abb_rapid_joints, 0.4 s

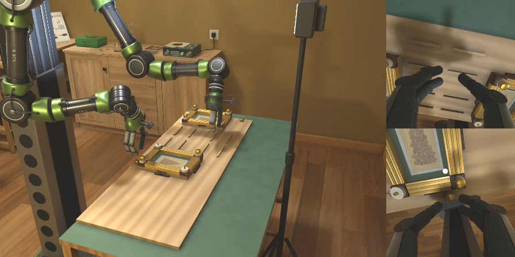R joints -19 -19 117 33 -77 120, 342 -71 901, 0 -2 -100, -21 -98 2, 28, tips 0 -23 146, 12 23 147, -12 22 147. L joints -2 22 75 38 -95 96, 600 141 928, 0 4 -100, -1 -100 -4, 26, tips 0 22 145, 12 -22 147, -12 -21 146. Torso joints 741. Camera 888 -1212 1572, -25 87 -43, 96 27 -1
T_ROB_R: MoveAbsJ [-19.0,-18.7,116.7,33.4,-77.5,119.9], vmax, fine, tool0;
T_ROB_R: g_MoveTo 28.0;
T_ROB_R: Set_thumb [0.0,-22.9,145.5];
T_ROB_R: Set_index [11.5,22.6,146.9];
T_ROB_R: Set_middle [-11.5,21.7,146.8];
T_ROB_L: MoveAbsJ [-2.0,22.1,75.2,37.9,-95.0,95.7], vmax, fine, tool0;
T_ROB_L: g_MoveTo 26.4;
T_ROB_L: Set_thumb [0.0,22.0,145.1];
T_ROB_L: Set_index [11.5,-22.4,146.6];
T_ROB_L: Set_middle [-11.5,-20.6,146.3];
Set_torso [740.7];

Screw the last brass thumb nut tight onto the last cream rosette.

T_ROB_R: MoveAbsJ [-18.9,-18.4,112.2,36.6,-77.4,111.7], vmax, fine, tool0;
T_ROB_R: Set_thumb [0.0,-22.4,145.0];
T_ROB_R: Set_index [11.5,23.0,146.9];
T_ROB_R: Set_middle [-11.5,21.5,146.8];
T_ROB_L: MoveAbsJ [12.4,22.5,74.4,33.6,-77.5,118.2], vmax, fine, tool0;
T_ROB_L: g_MoveTo 28.1;
T_ROB_L: Set_thumb [0.0,23.2,145.8];
T_ROB_L: Set_index [11.5,-22.9,146.6];
T_ROB_L: Set_middle [-11.5,-21.4,146.4];
